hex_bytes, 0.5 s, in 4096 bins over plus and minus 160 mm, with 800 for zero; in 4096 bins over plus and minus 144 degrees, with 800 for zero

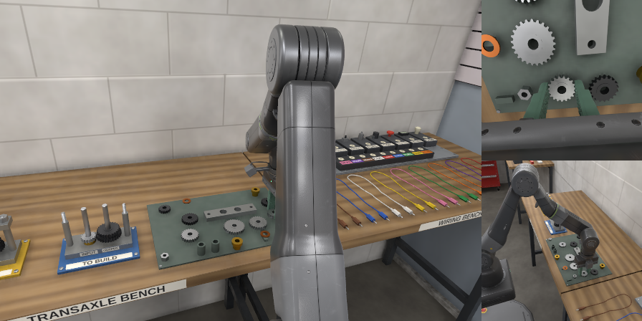R 132 548 775, 0 100 0, -35 0 94, 36. Base. Camera 564, 3 45 89, 100 -6 0

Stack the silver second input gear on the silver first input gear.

82B8067427FF7FD800C3C800800800
